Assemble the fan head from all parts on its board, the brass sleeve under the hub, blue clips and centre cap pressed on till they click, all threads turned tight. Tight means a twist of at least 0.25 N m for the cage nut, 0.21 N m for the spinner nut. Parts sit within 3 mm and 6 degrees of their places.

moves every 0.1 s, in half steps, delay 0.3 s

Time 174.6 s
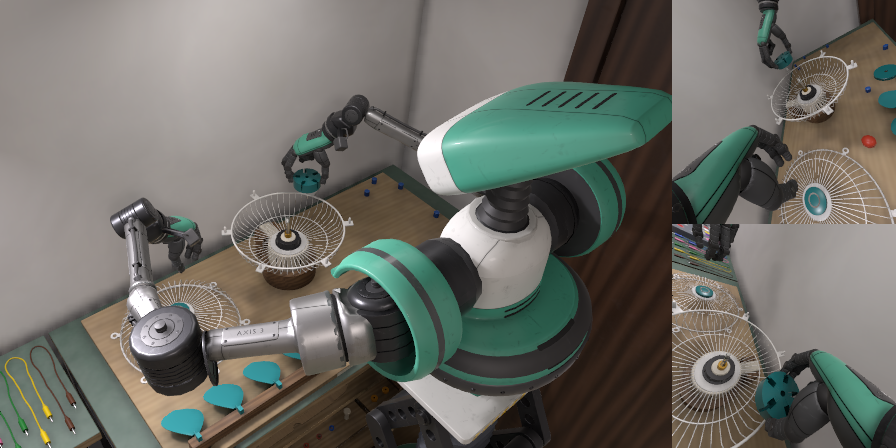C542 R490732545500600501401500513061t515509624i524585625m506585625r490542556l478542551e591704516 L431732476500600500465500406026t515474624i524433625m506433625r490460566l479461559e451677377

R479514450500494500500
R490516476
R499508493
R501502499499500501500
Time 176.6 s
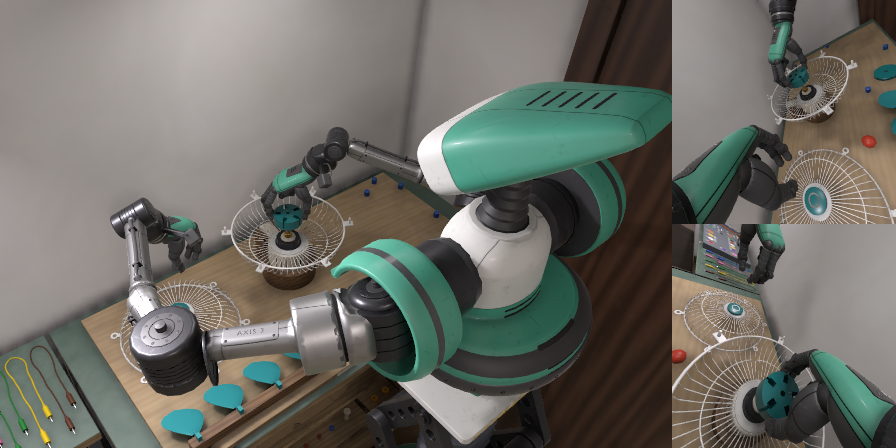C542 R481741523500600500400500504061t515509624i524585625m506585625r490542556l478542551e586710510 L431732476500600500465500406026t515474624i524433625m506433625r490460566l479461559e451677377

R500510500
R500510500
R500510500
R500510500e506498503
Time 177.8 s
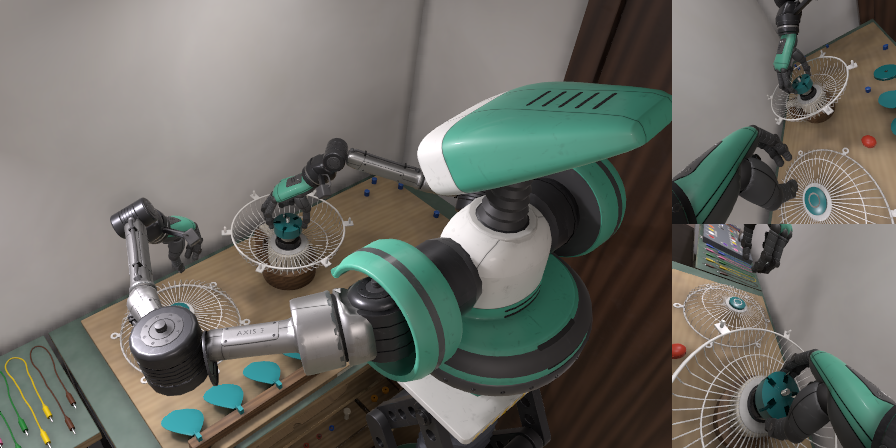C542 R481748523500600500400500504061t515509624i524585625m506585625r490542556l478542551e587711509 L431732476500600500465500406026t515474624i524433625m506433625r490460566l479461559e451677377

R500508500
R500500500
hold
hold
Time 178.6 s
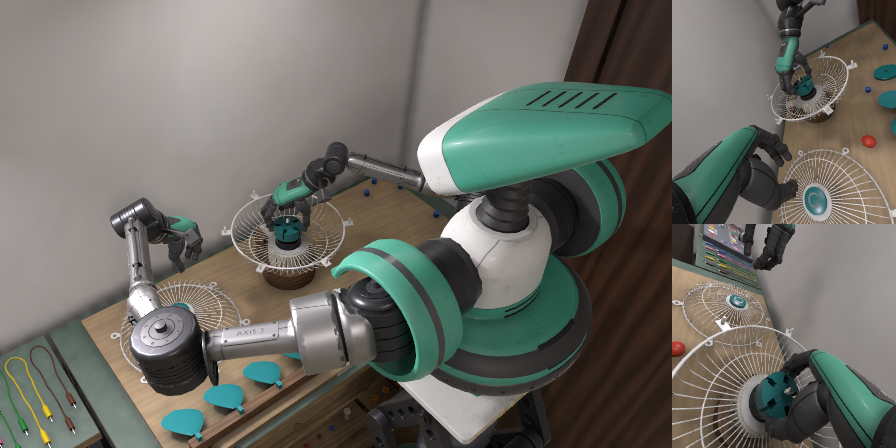C542 R481750523500600500400500504061t515509624i524585625m506584625r490542556l478542551e587712508 L431732476500600500465500406026t515474624i524433625m506433625r490460566l479461559e451677377

Rt500511499i500495500m500495499 L521500496
R500498500t499500500i499500500m500501500 L544500493t500494499i499503499m500502499r500500499l500500499
Rt500499500i499501500 L572498490t500499500i500502500m500502500r500499500l501500500
Rt500499500i500502500m500502500 L591498486500502500500t500497500i500502500m500501500
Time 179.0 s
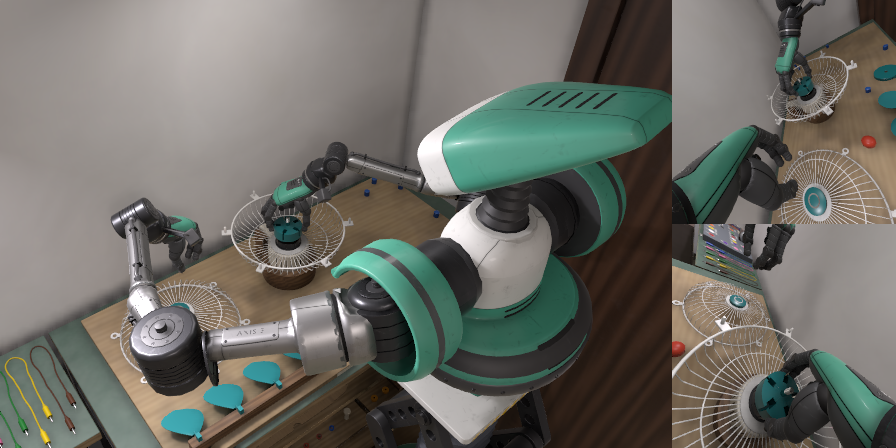C542 R481750523500600501400500504061t516509624i524585625m506584625r490542556l478542551e587712508 L431732476500600500465500406026t515474624i524433625m506433625r490460566l479461559e451677377

R503496500t500499500i500502500m500502500 L600500484t501492498i500505499m500504499r500500498l500500499
Rt500497500i500503500m500503500 L603506484t500500501i500501500m500500501r499500500l500500501
Rt500493500i500507500m500507500r500498503l500499501 L602518486t500494498i499504499m500504499r500500499l500500499
R500496500i500505500m500506500r500498506l501498505 L598532484500502497500t499504501i500498501m500499501r500500501l500500501
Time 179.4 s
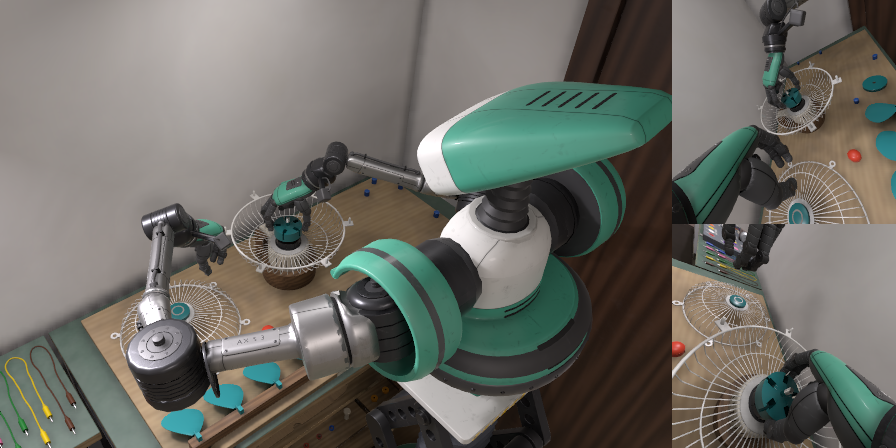C542 R481749523500600500400500504065t516506624i523587625m506586625r490542556l478542551e587712508 L447732473499600500464499407021t515471624i524435625m506434625r490459566l479461559e452676371

R500482500t500496500r500498506l500498504 L593546486
R501464501r500500503l501498504 L591552486501502499500
R516448513500496500500t499500500r500500502l500499505 L589554487t500502501e501514504
R535440524500492500500r500500502 L588554486
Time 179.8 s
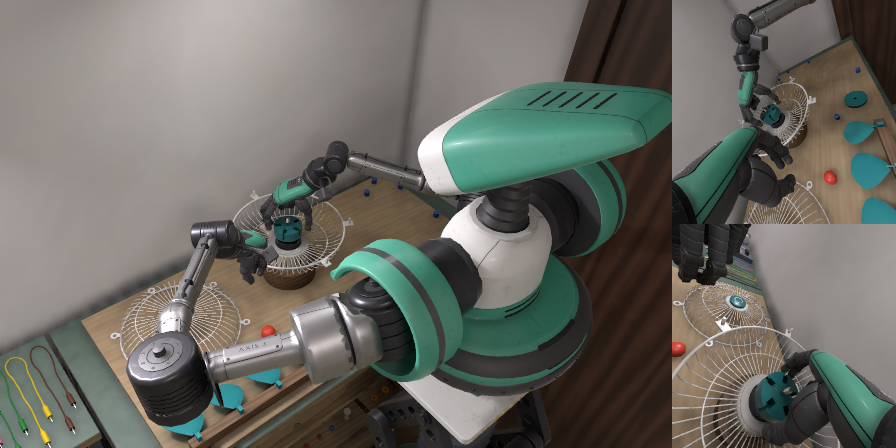C542 R481749523500600500400500504077t516500624i523593625m506593625r490540560l478540554e587712508 L469737470500600500464500407015t515467623i523438625m506437625r490460565l479461559e453676366

R557450540499490499500 L586554487500502500500
R571464551499490499500r500500502 L589556487
R579480557500490500500r500500502 L586556487
R582490557500488500500 L588556486501502499500
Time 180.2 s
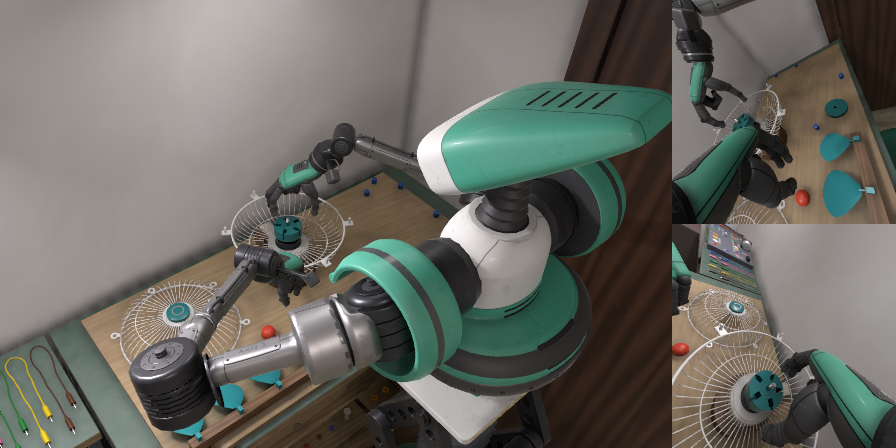C542 R486738526499600501400499501078t515500624i523593625m506593625r490540563l478539559e589709512 L487749467500600500463500407020t515471624i523436626m506435625r490460566l478461560e453680366

R583498558499488499500 L585554486
R582500557499488499500 L578550487
R579500557499488499500 L561538490
R574500554500490500500 L541526493
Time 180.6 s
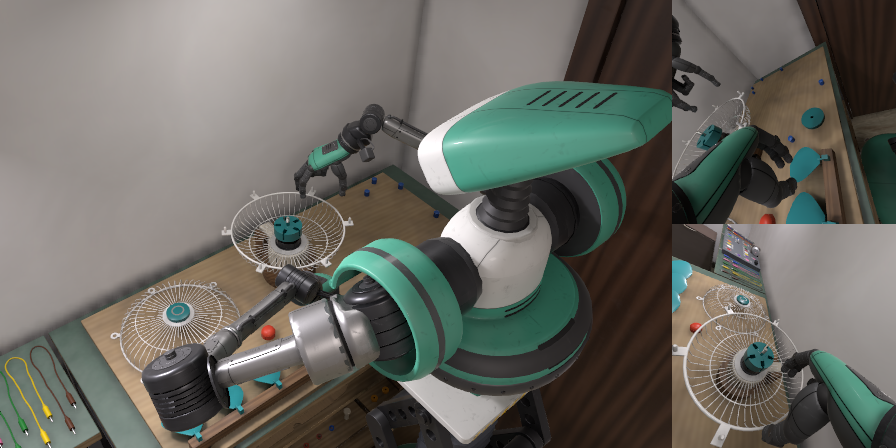C542 R503734538499600500400499493078t515500624i523593625m506593625r490540565l478539559e602706516 L506761465501600501462501408020t515471624i523436626m506435625r490460566l478461560e455689371

R557500542500492500500 L520514497
R538500527
R518498513 L500500500
hold
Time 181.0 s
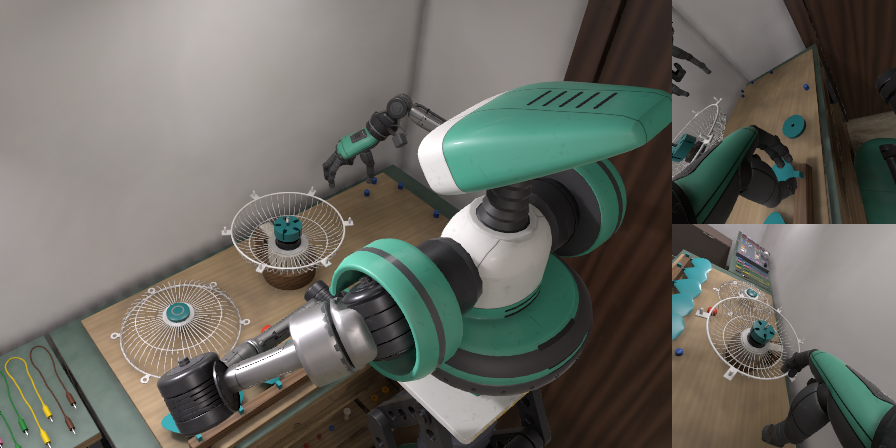C542 R519734550499600500401499485078t515500624i523593625m506593625r490540565l478539559e613704517 L518769463501600501462501407020t515471625i523436626m506435625r490460566l478461560e458698374

R500500500
hold
Lt500498500i500501500
L497504500t500499500m500501500
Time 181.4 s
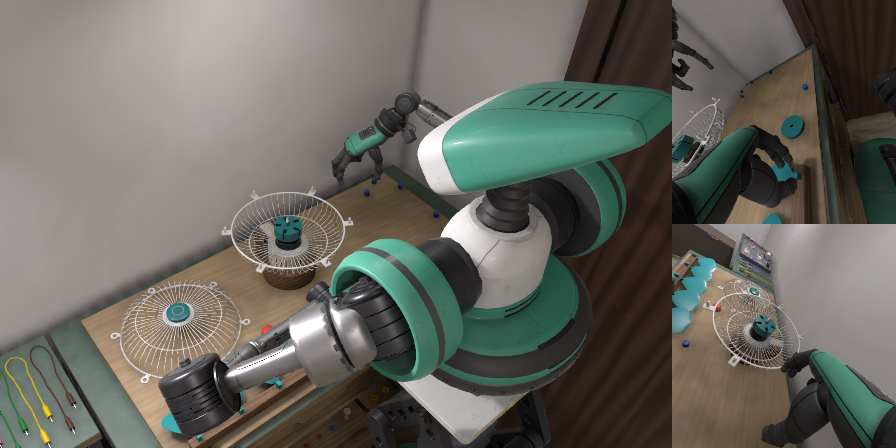C542 R523734552500600500401500484078t515500624i523593625m506593625r490540565l478539559e616703518 L518769463500600501462501407020t515471624i523436626m506435625r490460566l478461560e458699374

R500500500500498500500 L497508500500502500500
L497510500
L497510500
L497510500
R500498500 L499510501499500501500
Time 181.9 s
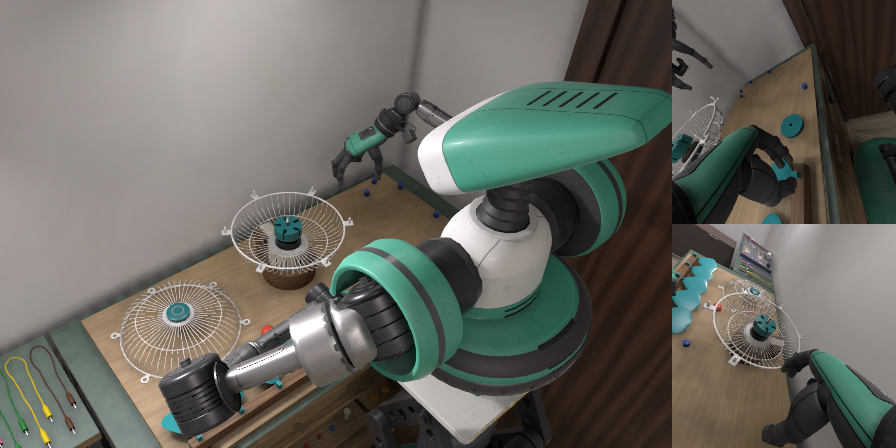C542 R523734552500600500401500483078t515500624i523593625m506593625r490540565l478539559e616703518 L517770463500600501461501408018t515470625i523437626m506436625r490460566l478461560e458699374

L499510501
L500510500
L500510500
L500510500
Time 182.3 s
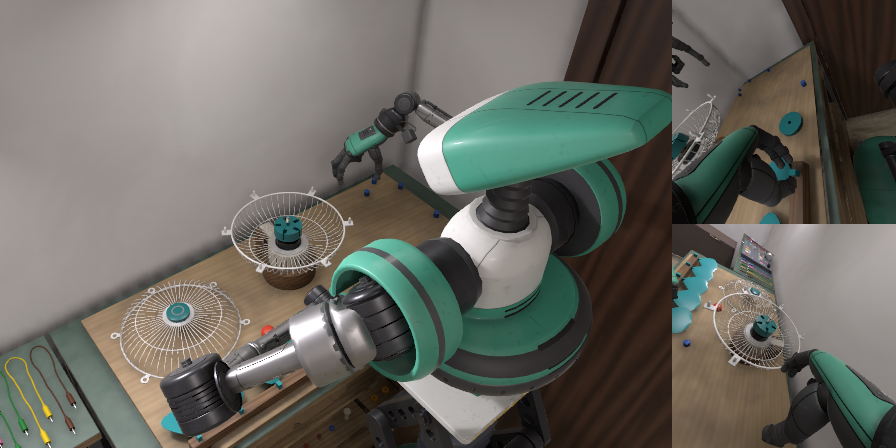C542 R523734552500600500402500483078t515500624i523593625m506593625r490540565l478539559e616703518 L517772463500600500461500408018t515470624i523437626m506436625r490460566l478461560e459700375

L500510500
L500512500
L500512500
L500510500
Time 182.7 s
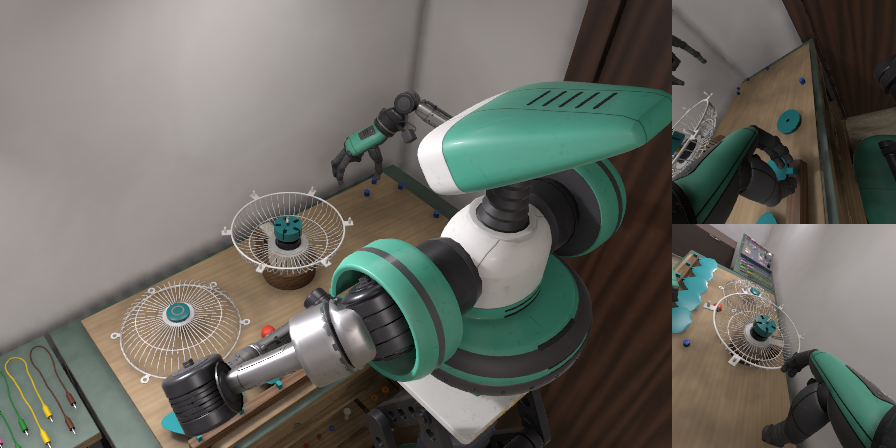C542 R523734553500600500402500483078t515500624i523593625m506593625r490540565l478539559e616703518 L517775463500600500461500408018t515470624i523437626m506436625r490460566l478461560e459700375

L500500500
hold
hold
hold
hold
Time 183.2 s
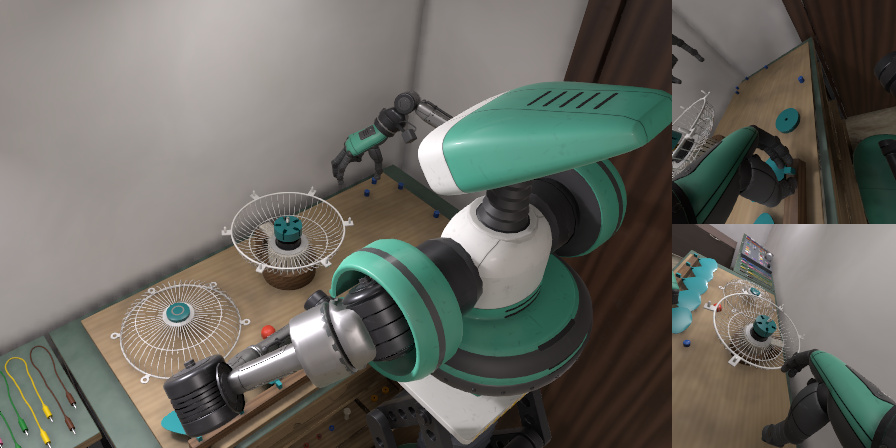C542 R523734552500600500402500483078t515500624i523593625m506593625r490540565l478539559e616703518 L517776463500600500461500408018t515470624i523437626m506436625r490460566l478461560e460701375

hold
L499500499t500497500i500503500m500502500
Lt500495500i500505500m500505500
Lt500495500i500506500
Lt500494500i500506500m500505500
L500500500t500494500i500506500m500505500
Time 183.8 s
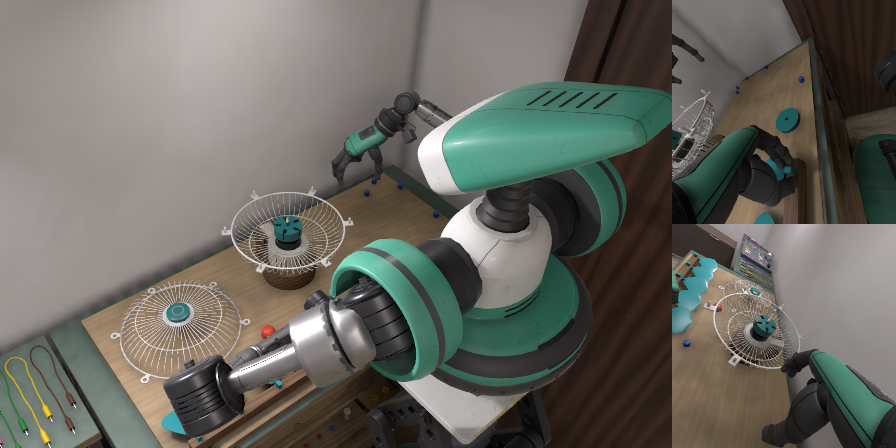C542 R523734552500600500402500483078t515500624i523593625m506593625r490540565l478539559e616703518 L517776463500600500461500408016t515469625i523438626m506437625r490460566l478461560e460701375

Lt500494500i500506500m500505500
Lt500498500i500501500m500505500
Lt500497499i500502499m500503500
Lt501491497i499507498m500502499r500500499l500500499
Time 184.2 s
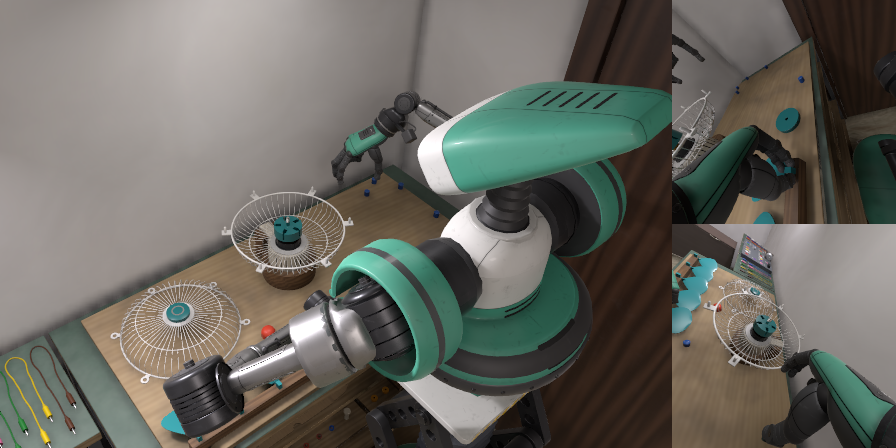C542 R523734552500600500402500483078t515500624i523593625m506593625r490540565l478539559e616703518 L517776463500600500461500408004t515464625i524445626m506444625r490460566l478461560e460701375

Lt501485495i498510497m500504497r500500497l501500497
hold
Lt502485495i497510496r500500497
Lt502484494i497511495m499504498r500500497l501499497
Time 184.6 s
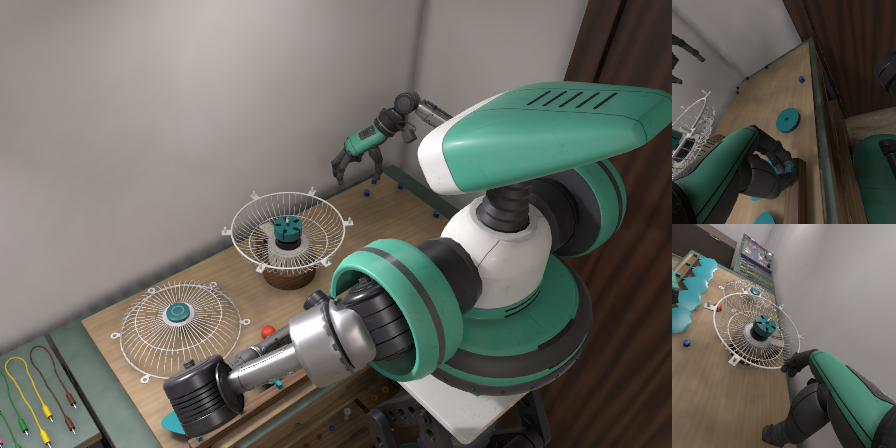C542 R523734553500600500402500483078t515500624i523593625m506593625r490540565l478539559e616703518 L517776463500600500461500408001t515462625i525445626m506447625r490460565l478461559e460701375

Lt503482493i497512495
Lt503485495i497511496m499503499r500500497
Lt502487495m500501499r500500497l500500498
L500500500t503486495m500502499l500500498
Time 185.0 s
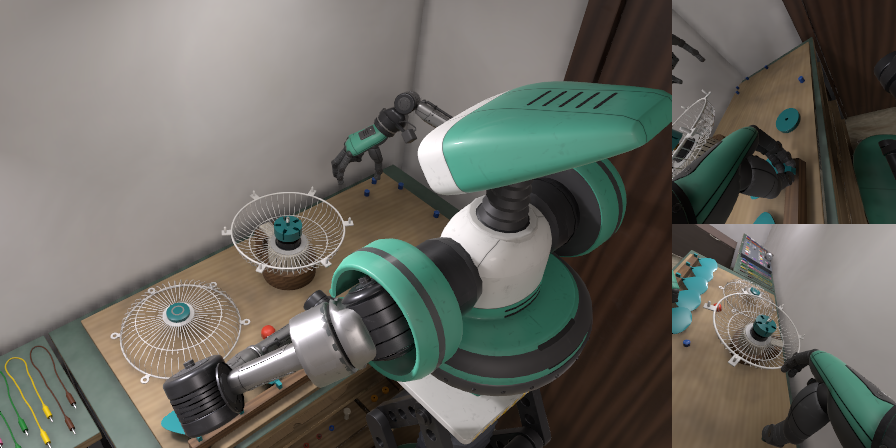C542 R523734553500600500402500483078t515500624i523593625m506593625r490540565l478539559e616703518 L517776463500600500461500408000t515461624i525446626m506449624r490460562l479460555e460701375

Lt503483493i496513494m500503498r500499497l500500498
L500488500t503486495i497512495m500502499l500499498
L500476500t503488496i497511496m500501500
L499464501r499499499
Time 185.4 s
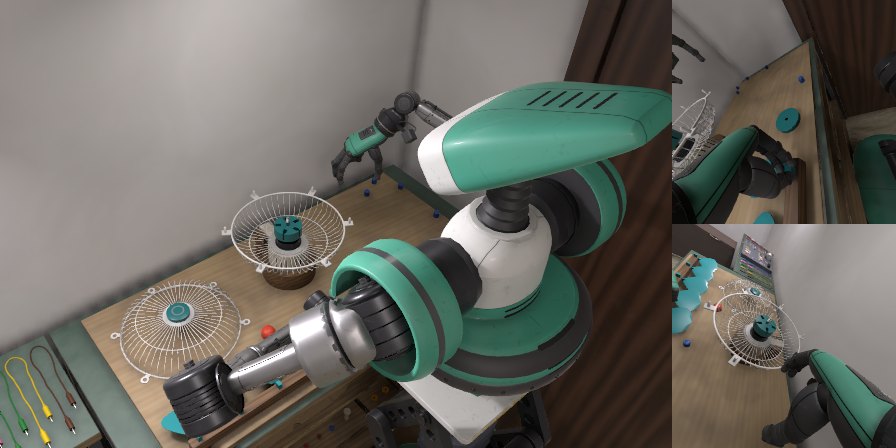C542 R523734552500600500402500483078t515500624i523593625m506593625r490540565l478539559e616703518 L517776463500600500461500408000t515460624i525445627m506449624r491460558l479460553e460701375

L497456503i496512496l500499499
L494436508500496500500r499498499
L492416514500494500500
L489404517500494500500
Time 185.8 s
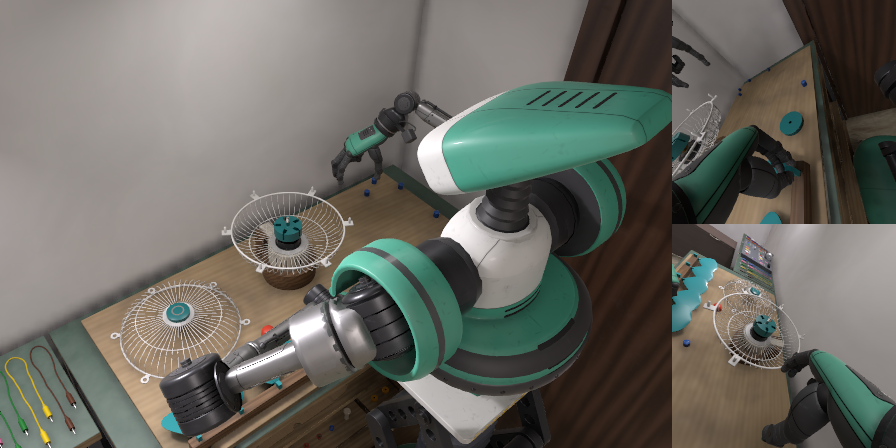C542 R523734553500600500402500483078t515500624i523593625m506593625r490540565l478539559e616703518 L517770463500600500461500408000t515460624i525445627m506448624r490459557l479459551e459699375

L489400517500492500500
L487398518501492499500t504486495i497513494
L487398518501492499500t504485494i497514494m500502499e486460517
L486398520500492500500t504486495i497513495m500501499
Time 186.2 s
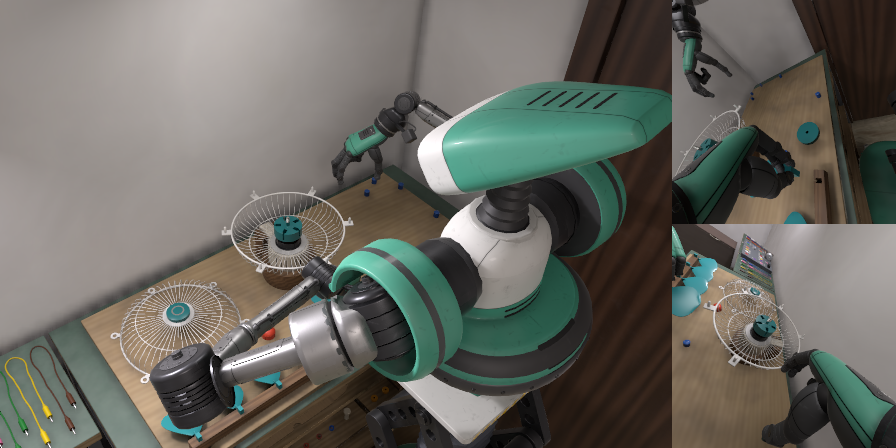C542 R523734553500600500402500483078t515500624i523593625m506593625r490540565l478539559e616703518 L514752466500600501465501406000t514460624i524445627m506448624r490457556l478458551e456694375

L484400524500490500500t503488496i497512495
L476410535500488500500m500501500
L467424549500484500500m500501500
L453458566503478500500t504488496
